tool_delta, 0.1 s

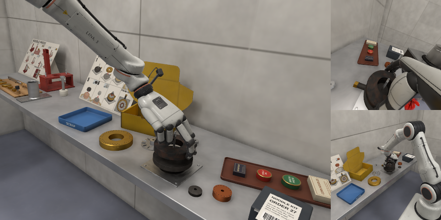R 56 391 709, 20 96 17, 71 -2 -71, 127, tips 21 -7 177, 34 141 178, 9 142 178, -14 58 81, -31 59 73. Camera 1285, 3 36 93, 100 -7 0

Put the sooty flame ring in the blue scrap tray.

R510501462500500500485t502547502i498474503m500476500r500502499l500500499
